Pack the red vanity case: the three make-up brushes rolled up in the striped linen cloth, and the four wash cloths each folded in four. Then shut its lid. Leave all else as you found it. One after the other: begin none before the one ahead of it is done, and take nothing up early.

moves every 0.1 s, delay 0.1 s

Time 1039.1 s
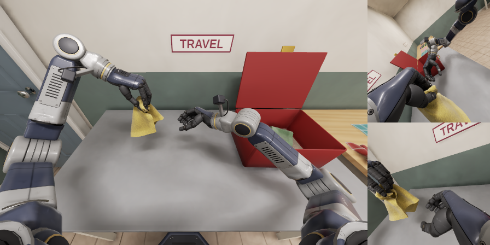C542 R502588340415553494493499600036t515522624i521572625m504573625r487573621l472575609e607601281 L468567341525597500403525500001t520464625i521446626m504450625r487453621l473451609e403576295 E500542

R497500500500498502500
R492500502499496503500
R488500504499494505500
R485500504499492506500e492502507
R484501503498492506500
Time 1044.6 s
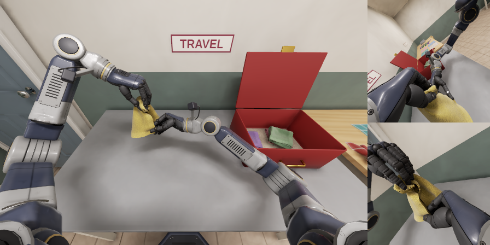C542 R472593338411531465463500593000t515540625i520553626m503550625r487547622l472549609e588609291 L468567341525597500403525500001t520464625i521446626m504450625r487453621l473451609e403576295 E500542

hold
hold
hold
hold
hold
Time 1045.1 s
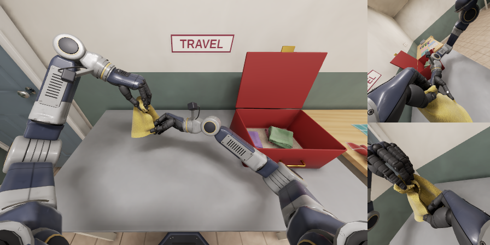C542 R472593338411531465463500593000t516540625i520553626m503550625r487547622l472549609e588609291 L468567341525597500403525500001t520464625i521446626m504450625r487453621l473451609e403576295 E500542

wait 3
Lt500465483i498521490m501508495r500498500l499499500
Lt498481492i499508496m500497498r500491501l499494501
Lt496505499i500488500m500484501r499481501l498482501
Lt495517500i499481500m500480500r500473501l500474500
Lt495521500i500480499m500482500r501481500l501480499
Lm500486499r501490499
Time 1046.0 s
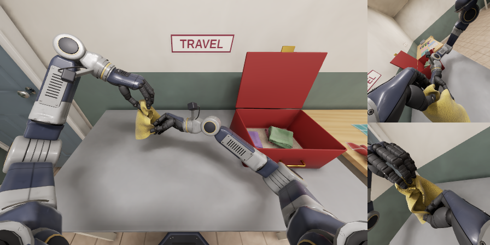C542 R472593338411531465463500593000t516540625i520553626m503550625r487547622l472549609e588609291 L468567341525597500403525500023t516471624i521433626m504434625r487431623l471430610e403576295 E500542

Lt499506500i500496499m500494500r500497499l501496499
hold
Lt501499500r500499500
hold
hold
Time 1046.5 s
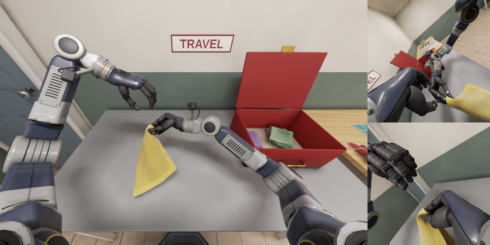C542 R472593338411531465463500593000t516540625i520553626m503550625r487547622l472549609e588609291 L468567341525597500403525500041t515481624i521425625m504425625r487425622l473423609e403575295 E500542

hold
hold
R504497499502499497500 L497496499499498500500
R508493499504499494500 L494493499498496500500
R511489500506499492500 L491491499497493500500
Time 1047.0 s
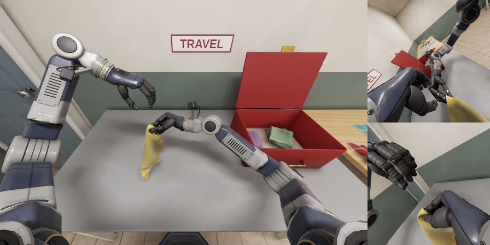C542 R474592338413536465463499593000t516540625i520553626m503550625r487547622l472549609e589606292 L466566341525597499403525497041t515481624i521425625m504425625r487425622l473423609e402575295 E500542

R513487500507498490500 L489489499497491501500
R514487500507497490500 L489489499496490501500
R513487499507497490500e509474509 L489491498496490501500
R512487500508497489500 L489493499496491501500
R512488499508497489500 L491494499496491500500e493493494
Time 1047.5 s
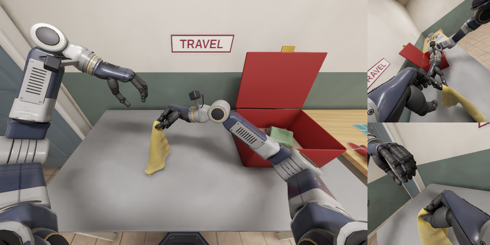C542 R481587338424557468457494590000t516540625i520553626m503550625r487547622l472549609e594593297 L460561341524597497405523478041t515481624i521425625m504425625r487425622l473423609e398571292 E500542

R512489499507498489500t504537481 L492496499496490500500
R511488499508498490500 L493497499496491501500
R510488500508496491500 L493498499495491500500
R510489500508495491500 L494501499494490498500
R509490500509495492500 L494504499494490497500
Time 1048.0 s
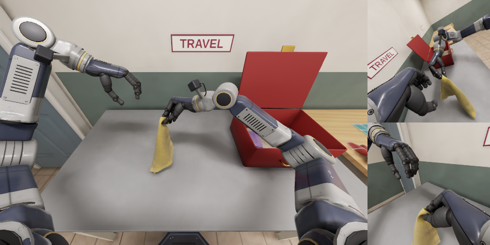C542 R488581339439574474450490586000t516541625i520553626m503551625r487547622l472549609e596581300 L456559341526596492411521458041t515481624i521425625m504425625r487425622l473423609e395570288 E500542

R509490499509494492500 L494505499494490497500
R509489499509494492500 L494507499493490497500
R509489499509494492500 L494509499493490497500
R508490499509494492500e501482502 L495510500493491497500
R508491500509495492500 L495511500493491497500
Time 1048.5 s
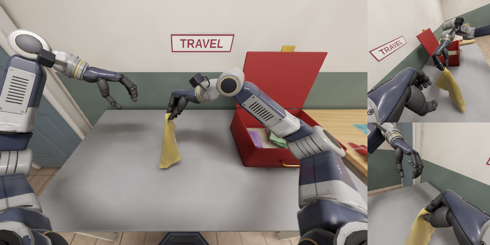C542 R493576339454587482439484578000t516541625i520553626m503551625r487547622l472549609e597573301 L452564341534593485422519440041t515481624i521425625m504425625r487425622l473423609e392575284 E500542

R508491500509495492500 L496511499493490498500e495507491
R507491499509494493500 L497511499493490497500e494507489
R507492498509494493500 L497512499493490497500
R506493499509494492500i498476489 L498512499493490497500
R506493499509494492500 L498511499493491497500
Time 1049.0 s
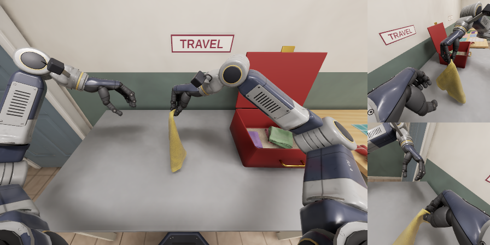C542 R497572340469595493429481568000t516541625i521553627m503551625r487547622l472549609e597565302 L451571341543588480437513424041t515481624i521425625m504425625r487425622l473423609e389580278 E500542

R505493499509494494500 L499510499494491497500
R505494499509493496500m501490495 L500510499495491496500
R505495498509491497500 L502510498495492494500
R505495498509490498500 L503510498496493494500
R505495499509491498500 L503510499496493494500
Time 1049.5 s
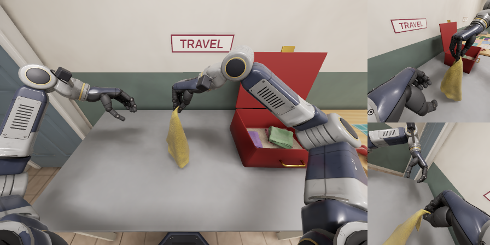C542 R500569341477597506418477552000t517542625i523554627m502547624r487547622l472549609e597564301 L451577341554581479451510414041t515481624i521425625m504425625r487425622l473423609e388587274 E500542

R505495499510491498500t503536481 L505510499496492494500
R505496499509491498500 L506510498496492494500
R505496498509491498500 L507510498496493495500
R504496498509490498500 L508510498496493494500
R504497499509490498500e501501499 L508510498496493494500
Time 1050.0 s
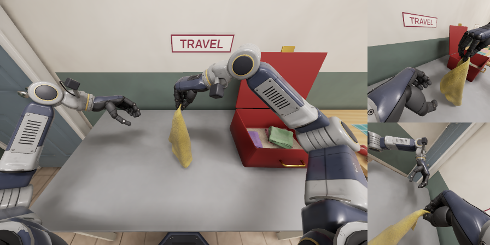C542 R502567341479596520409473532000t516543625i523554627m502547624r487547622l472549609e598566301 L454582341566573481465508407041t515481624i521425625m504425625r487425622l473423609e389596269 E500542

R504497499509491498500 L509510498496493494500
R503497498509491498500 L511510498496492494500e502512491
R503497498509490499500 L512511497496492494500
R503497499509490499500 L512511498496493495500
R503498499509491498500 L512510498496493495500
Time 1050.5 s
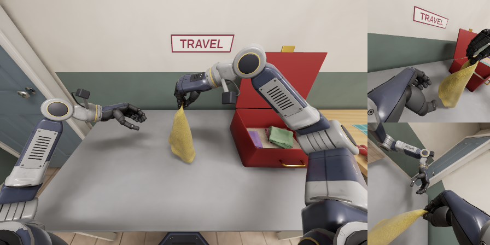C542 R503566342477592532404473510000t516543625i523554627m502547624r487547622l472549609e599569300 L461588341576563486479503402041t515481624i521425625m504425625r487425622l473423609e391603264 E500542

R502499499507493498500 L510508498497494495500
R501499498505495499500 L507505498498496497500
L504502498
hold
hold
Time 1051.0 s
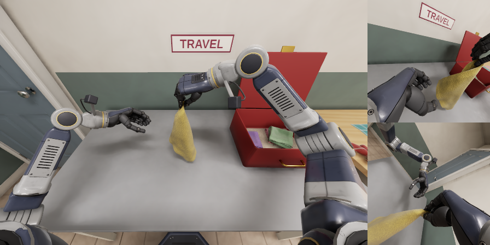C542 R504565342476590538403474500000t516544625i523554627m502547624r487547622l472549609e599570300 L464591340580559489486500401041t515481624i521425625m504425625r487425622l473423609e393607261 E500542

hold
hold
hold
hold
hold
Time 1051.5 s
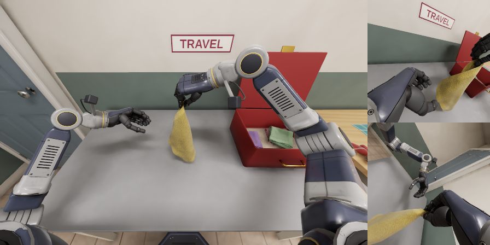C542 R504566342476590537403474500000t516544625i523554627m502547624r487547622l472549609e599570300 L464591340580559488485500401041t515481624i521425625m504425625r487425622l473423609e393607261 E500542

hold
hold
hold
hold
hold
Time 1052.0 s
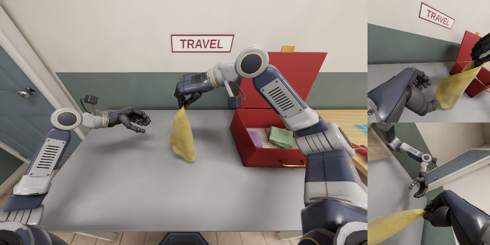C542 R504566342476590537403474500000t516544625i523554627m502547624r487547622l472549609e599570300 L464591340580559488485500401041t515481624i521425625m504425625r487425622l473423609e393607261 E500542

hold
hold
hold
hold
hold
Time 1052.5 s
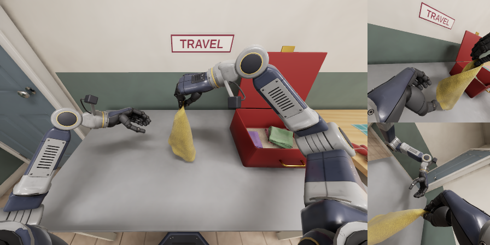C542 R504566342476590537403474500000t516544625i523554627m502547624r487547622l472549609e599570300 L464591340580559488485500401041t515481624i521425625m504425625r487425622l473423609e393607261 E500542

hold
hold
hold
hold
R500499499500498500500 L501500501500501499500t500498500i500501500r500502500l500502500
R501499499500495500500 L502501502499502499500t501489498i500506499m500503499
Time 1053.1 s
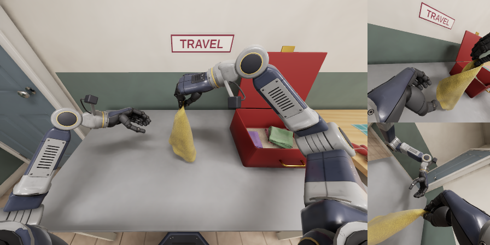C542 R504565342476590537403474500000t516544625i523554627m502547624r487547622l472549609e599570300 L464591341580559488485500401041t515481624i521425625m504425625r487425622l473423609e393607262 E500542

R501499499500492500500 L502502504499502499500t500496500i500502500m500501500
R501498499500491500500 L502502505500503499500t501487498i500507499m500504499
R501498498500490500500 L502501505500504499500t499504501i500499500m500501500
R501498498500490500500e495501503 L502501504500503499500i500499500
R501498498500490500500 L502502505500503499500m500499501
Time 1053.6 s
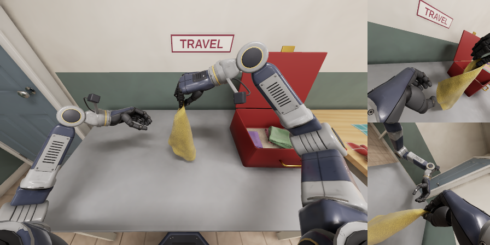C542 R504565341470590533405474484000t516544624i523554627m502547624r487547622l472549609e596572302 L465592343580557483479500402028t516473623i521430625m504428624r488427622l473425609e394607265 E500542

R501498498500490500500 L502502505500504499500
R501499499500491500500 L502501505500503499500
R501498499500491500500 L502501505500503499500
R501498498500490500500 L502502505500504499500
R501498498500490500500 L502502505499503499500
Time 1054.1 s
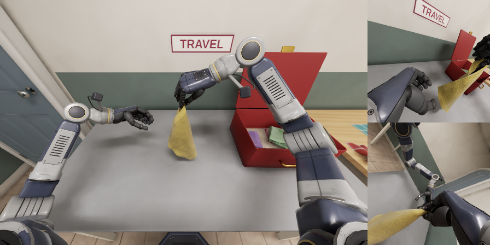C542 R504564341465590527409474467000t516544624i523554627m502547624r487547622l472549609e592572304 L465593346580555477473500404035t515478624i521428625m504427625r488427622l473425609e396606269 E500542

R501498499500490500500 L503502505499503499500
R501498499500490500500 L502502505500504499500
R501498499500490500500 L502502505500504499500
R501498499500491500500 L502502505500503499500
R501498498500491500500e492495504 L502502505500503499500
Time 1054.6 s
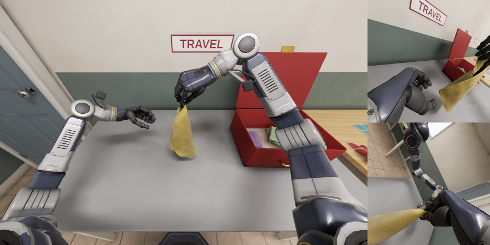C542 R504564341460590520417474450000t516544624i523554627m502547624r487547622l472549609e587572307 L466595350580553471466499406035t515478624i521428625m504427625r488427622l473425609e398605274 E500542

R501498498500490500500 L502501504500503499500
R501499498500490500500 L503501504500503499500
R500499498500490500500 L502502505500504499500
R501498499500490500500 L502502505499504499500
R501498499500490500500 L503502505499503499500
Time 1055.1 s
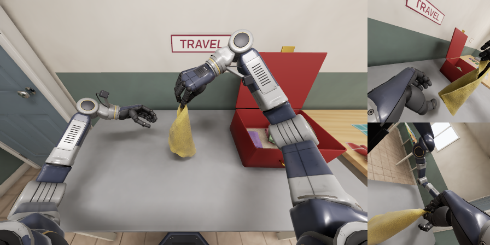C542 R504563340457590512428474436000t516544624i523554627m502547624r487547622l472549609e581569309 L467596353578551465460500408035t515478624i521428625m504427625r488427622l473425609e400604278 E500542

R501498499500491499500 L502502505500503499500
R501498498500491499500 L502502504500503499500
R500498498500492500500 L502501503500503499500
R501499498500495500500 L502500502
hold
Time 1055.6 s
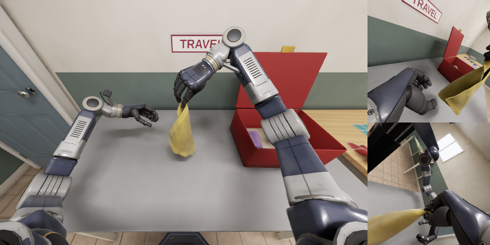C542 R504562340456590505439474425000t516544624i523554627m502547624r487547622l472549609e576566311 L468597355577549460455500411035t515478624i521428625m504427625r488427622l473425609e402603282 E500542

R501500499501499500500 L501499499
hold
R501499499500500500500
hold
hold
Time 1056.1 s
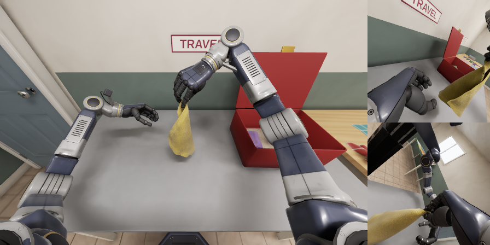C542 R504563340456590504440475424000t516544624i523554627m502547624r487547622l472549609e576566311 L468597356577550461455500411035t515478624i521428625m504427625r488427622l473425609e402603282 E500542

hold
hold
hold
hold
hold
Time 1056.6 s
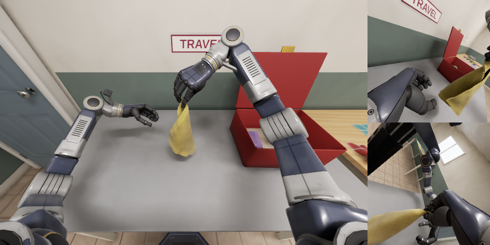C542 R504562340456590504440475424000t516544624i523554627m502547624r487547622l472549609e576566311 L468597356577550461455500411035t515478624i521428625m504427625r488427622l473425609e402603282 E500542

hold
hold
hold
hold
hold
